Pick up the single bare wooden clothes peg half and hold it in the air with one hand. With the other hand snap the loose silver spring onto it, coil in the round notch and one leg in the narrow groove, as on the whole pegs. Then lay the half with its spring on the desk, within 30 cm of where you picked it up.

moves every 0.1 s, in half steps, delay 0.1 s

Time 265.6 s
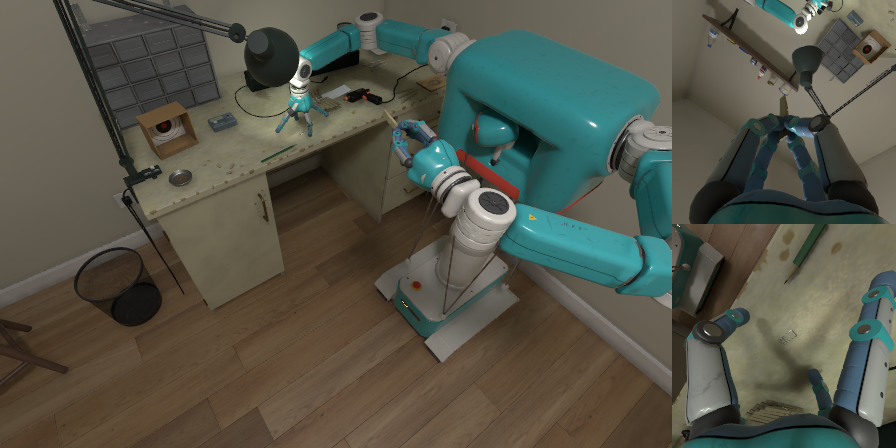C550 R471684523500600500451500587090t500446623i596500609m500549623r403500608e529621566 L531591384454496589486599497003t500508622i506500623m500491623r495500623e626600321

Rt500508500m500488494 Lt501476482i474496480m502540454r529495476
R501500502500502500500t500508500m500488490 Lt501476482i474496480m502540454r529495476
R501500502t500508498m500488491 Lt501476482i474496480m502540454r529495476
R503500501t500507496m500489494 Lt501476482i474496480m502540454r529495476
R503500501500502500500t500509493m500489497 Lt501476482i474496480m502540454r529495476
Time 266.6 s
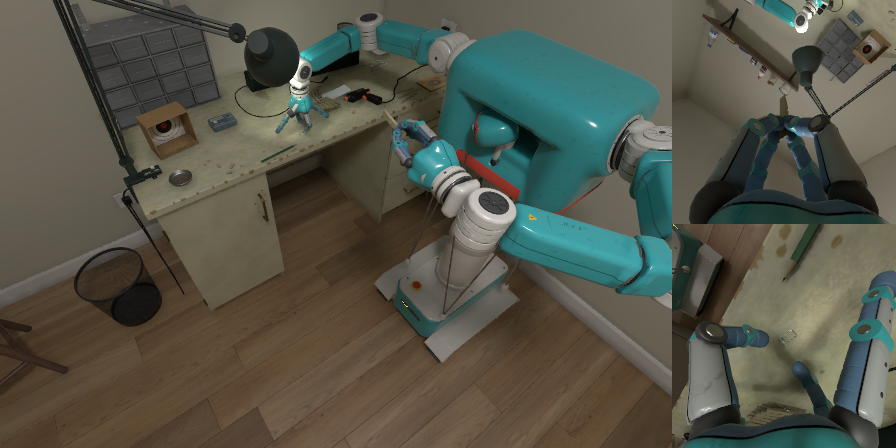C550 R471685524500600500452500588034t500473611i596500609m500520611r403500608e529622566 L531591384454496589486599497003t500508622i506500623m500491623r495500623e626600321

R503500501500502500500t500505500 Lt501476481i474496480m502540454r529495476
R501500504t500507500 Lt501476481i474496480m502540454r529495476
Rt500503498m500497498r501500501 Lt501476481i474496480m502540454r528495476
R501500502t500506496i498500502m500490494r504500503 Lt501476481i474496480m502540454r528495476
R503500501500502500500t500501499i500500499m500497498r501500500 Lt501476482i474496480m502540454r528495477
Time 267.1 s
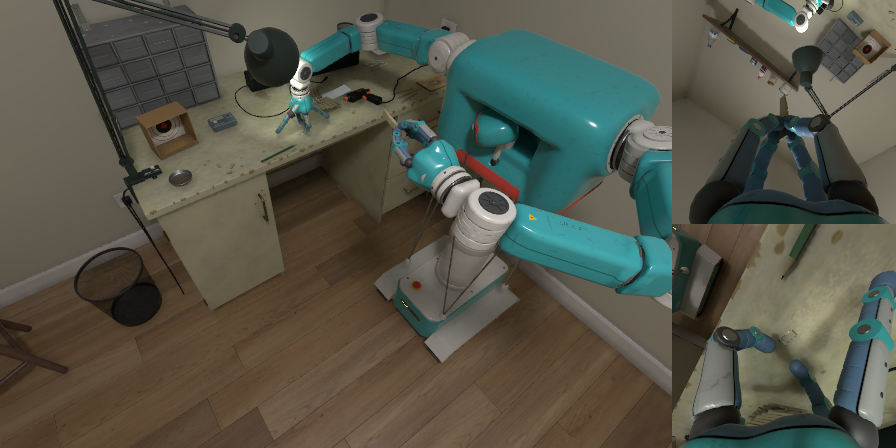C550 R471686524500600500454500589023t500480610i596500609m500517610r404500608e529622567 L531591384454496589486599497003t500508622i506500623m500491623r496500623e626600321

R503500501t500505498i498500501m500492496r503500502 Lt501476482i474496480m502540454r528495477
R501500502t500500503i502500498m500505504r498500498 Lt501476482i474496480m502540454r528495477
R501500502498502501500i502500498m500505503r498500499 Lt501476482i474496480m502540454r528495477
R503500501i502500498 Lt501476482i474496480m502540454r528495477
Ri502500498 Lt501476482i474496480m502540454r528495477
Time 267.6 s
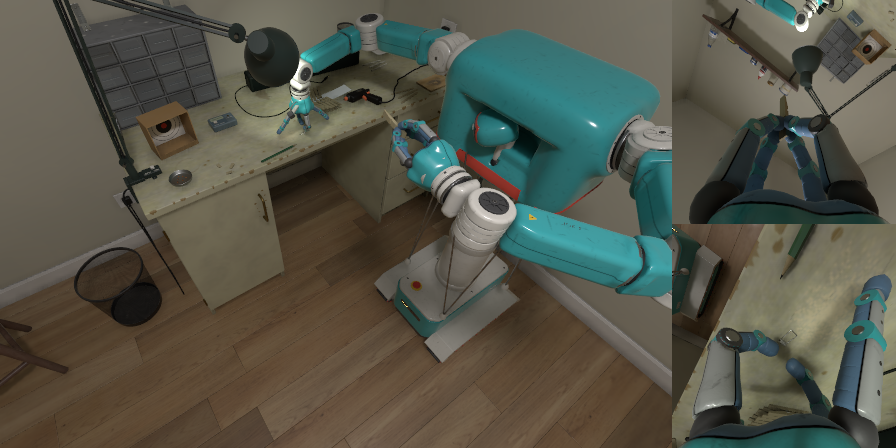C550 R471687524500600500455500589018t500483611i593500611m500514610r405500609e530622567 L531591384454496589486599497003t500508622i506500623m500491623r496500623e626600321

R501498502 Lt501476482i474496480m502540454r528495477
R501500502500502500500i502500498 Lt501476482i474496480m502540454r528495477
Lt501476482i474496480m502540454r528495477
R501500502500502500500i502500498 Lt501476482i473496480m502540454r528495477
R501500502 Lt502476482i473496480m502540454r528495477
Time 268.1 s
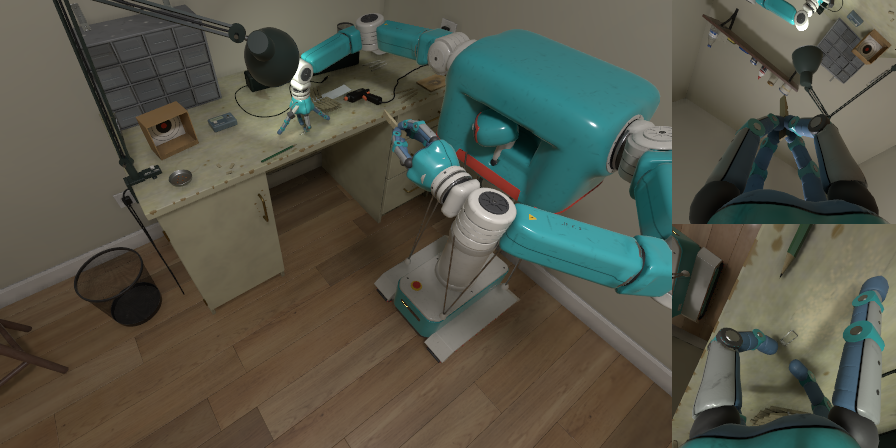C550 R472688524500600500456500590021t500482612i591500613m500517611r404500609e530622567 L531591384454496589486599497003t500508622i506500623m500491623r495500623e626600321

R501502502 Lt502476482i473496480m502540454r528495477
R503506501 Lt502476482i473496480m502540454r528495477
R503510501 Lt502476481i473496479m502540454r528495477
R501512502 Lt502476481i473496479m502540454r528495477
R500512500 Lt502476481i473496479m502540453r528495477
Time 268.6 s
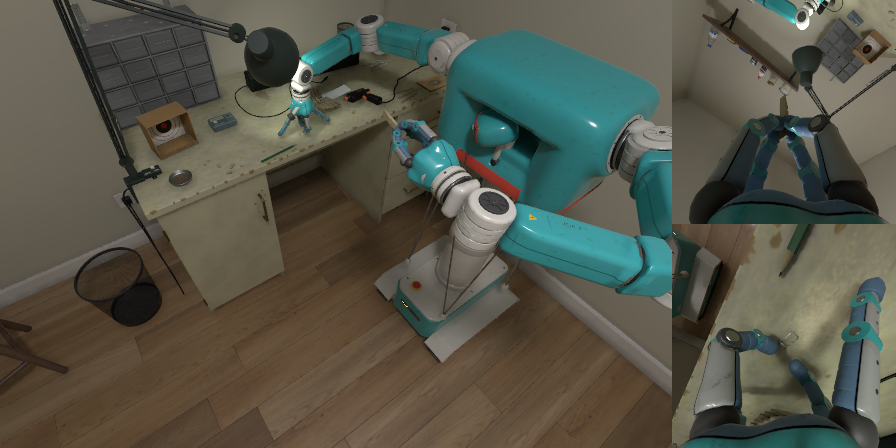C550 R472689525500600500457500590021t500482612i590500614m500517611r404500609e530623567 L531591384454496589486599497003t500508622i506500623m500491623r495500623e626600321

R502510499 Lt502476481i473496479m502540453r528495477
R503506501 Lt502476481i473496479m502540454r528495477
R501502502 Lt502476481i473496479m502540454r528494477
Lt502476481i473496479m502540454r528494477
Lt502476481i473496479m502540454r528494477
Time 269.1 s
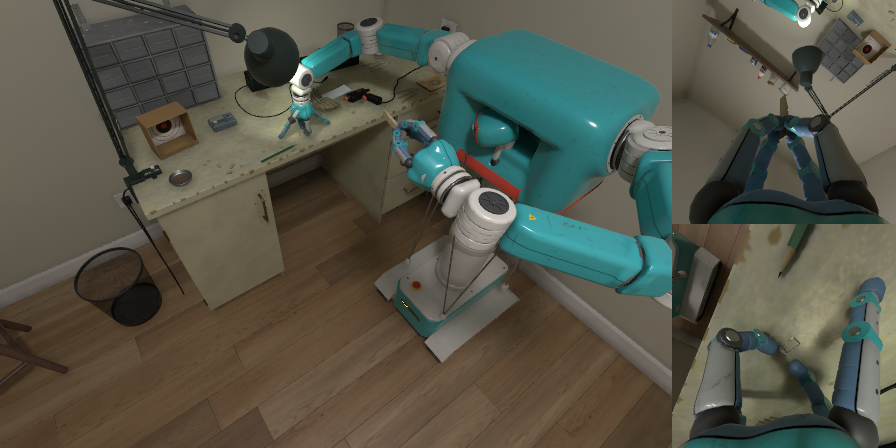C550 R472692525500600500456500590021t500482612i590500614m500517611r404500609e530625566 L531591384454496589486599497003t500508622i506500623m500491623r495500623e626600321

Lt502476481i473496479m502540454r528494477
Lt502476481i473496479m502540454r528494477
Lt502476481i473496479m502540454r528494477
Lt502476481i473496479m502540454r528494477
R503500501500502500500 Lt502476481i473496479m502540454r528494477
R503502501500504500500 Lt502476482i473496479m502540454r527494478
R501504502 Lt502476482i473496479m502540454r527494478
R501506502 Lt502476481i473496479m502540454r527494478
R500506500i504500496 Lt502476481i473496479m502540454r527494478
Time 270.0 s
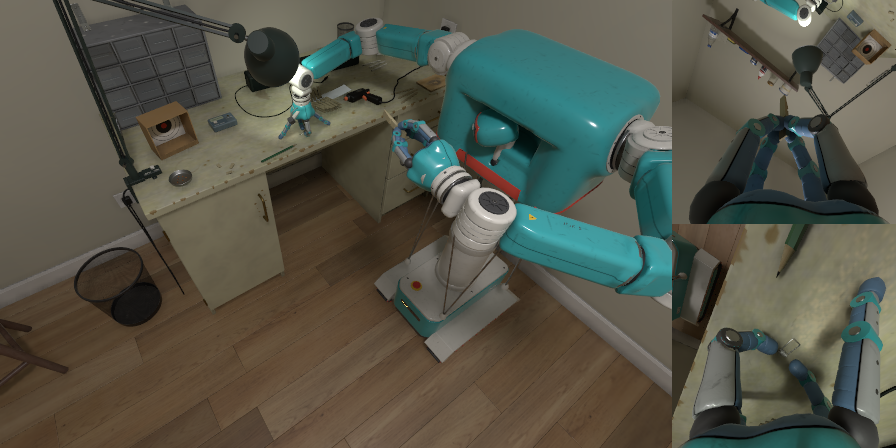C550 R472693525500600500458500591021t500482612i590500614m500517611r404500609e530626566 L531591384454496589486599497003t500508622i506500623m500491623r495500623e626600321

R503506501i505500496 Lt502476481i473496479m502540454r527494478
R501496502i505500496 Lt502476481i473496479m502540454r527494478
R501496502i505500496 Lt502476481i473496479m502540454r527494478
Ri504500496 Lt502476481i473496479m502540454r527494478
Ri502500498 Lt502476481i473496479m502540454r527494478
